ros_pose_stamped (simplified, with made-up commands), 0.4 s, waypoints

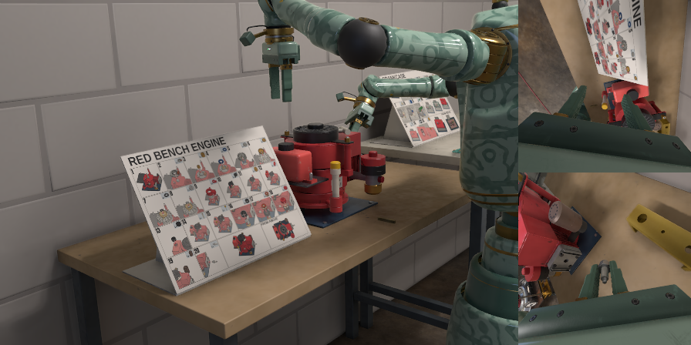R 552 -138 898, 12 66 -74, 70 -58 -42, 20. L 470 403 1112, 0 0 -100, 79 -61 0, 64. Base. Camera -236 1563 1263, 54 -81 -24, -84 -55 -5
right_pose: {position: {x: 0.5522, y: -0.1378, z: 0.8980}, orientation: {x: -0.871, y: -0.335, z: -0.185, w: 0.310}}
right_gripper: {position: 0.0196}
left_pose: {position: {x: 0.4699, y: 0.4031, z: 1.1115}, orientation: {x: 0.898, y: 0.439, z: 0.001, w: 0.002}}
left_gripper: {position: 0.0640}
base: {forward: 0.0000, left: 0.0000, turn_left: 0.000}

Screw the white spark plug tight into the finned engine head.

right_pose: {position: {x: 0.4869, y: -0.0929, z: 0.8955}, orientation: {x: -0.780, y: -0.262, z: -0.271, w: 0.499}}
right_gripper: {position: 0.0000}
left_pose: {position: {x: 0.4698, y: 0.4034, z: 1.1114}, orientation: {x: 0.898, y: 0.439, z: 0.001, w: 0.002}}
base: {forward: -0.0001, left: 0.0001, turn_left: 0.000}
